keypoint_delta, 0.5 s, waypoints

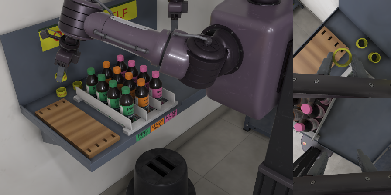R 98 496 1193, 0 100 0, 12 0 99, 64. L -323 602 1055, -36 93 7, 11 -3 99, 39. Base. Camera 743, -1 56 83, 100 2 0

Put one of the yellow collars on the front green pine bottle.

R500500500500500500500500500 L600451484486505442539501461 B499499500
